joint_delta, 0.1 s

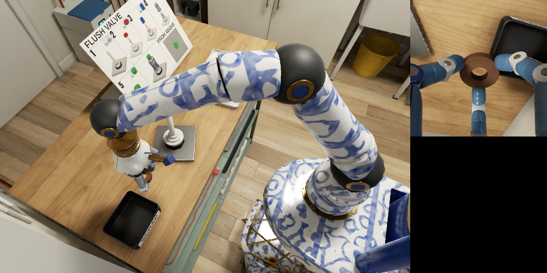R joints -12 33 19 78 -11 71 -43, 538 219 132, 0 0 -100, 26 96 0, 40, tips 0 -27 146, 25 14 145, -24 14 146. Torso joints 484. Base. Camera 248 400 761, 26 -48 -84, -90 -44 -3

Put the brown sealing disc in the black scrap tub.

R444537494478493481580485t500514495i484489492m519489491 B500500500
